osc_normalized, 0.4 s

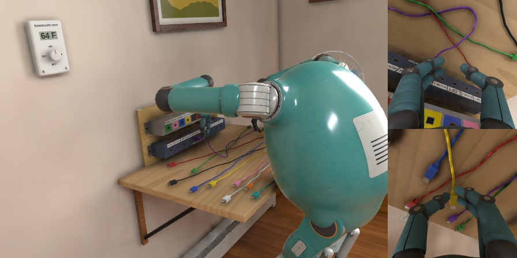R 504 -288 44, 12 -5 -99, 53 85 2, 8, tips 0 -12 145, 12 11 146, -12 15 147. L 519 84 111, 13 2 -99, -63 77 -6, 29, tips 0 24 145, 12 -22 146, -12 -23 146. Base. Camera -639 984 553, 78 -57 -27, -61 -79 -9

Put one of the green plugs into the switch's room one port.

[-0.013, 0.380, -0.013, 0.003, -0.001, 0.453, 1.00, 0.000, 0.000, 0.000, 0.000, 0.000, 0.000, 0.000, 0.000, 0.000, -0.150, 0.186, -0.007, 0.011, 0.012, 0.431, 0.53, 0.000, 0.000, 0.000, 0.000, 0.000, 0.000, 0.000, 0.000, 0.000, 0.000, 0.000, 0.000]
